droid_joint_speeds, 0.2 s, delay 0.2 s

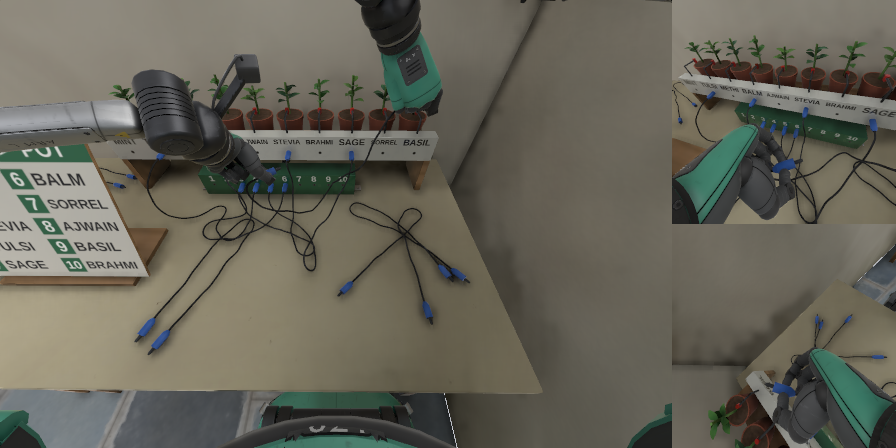R joints 123 20 -106 78 -94 103 40, 605 -155 308, 77 -25 -59, -63 -47 -62, 2, tips 17 34 106, 18 57 108, 7 45 63, -10 43 56, -22 42 51. L joints 115 60 -106 126 -118 69 -60, 499 133 195, 15 -47 -87, -80 -57 17, 2, tips 17 -34 106, 18 -57 109, 7 -46 63, -10 -43 56, -22 -42 51. Torso joints 242. Base. Head 0 43. Camera 137 1 489, 64 0 -77, 0 -100 0

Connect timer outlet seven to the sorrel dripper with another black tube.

[0.03, 0.10, -0.04, 0.22, -0.05, 0.00, -0.37, 1.00, 0.000, 0.000, 0.000, 0.000, 0.000, 0.000, 0.000, 0.000, 0.000, 0.000, 0.000, 0.000, 0.000, 0.000, 0.000, -0.19, -0.69, -0.06, -0.36, -0.27, 0.55, 0.87, 1.00, 0.000, -0.018, -0.013, 0.001, 0.010, -0.010, 0.000, 0.000, 0.000, 0.000, 0.000, 0.000, 0.000, 0.000, 0.000, 0.000, 0.000, 0.000, 0.00, 0.00, 0.00]
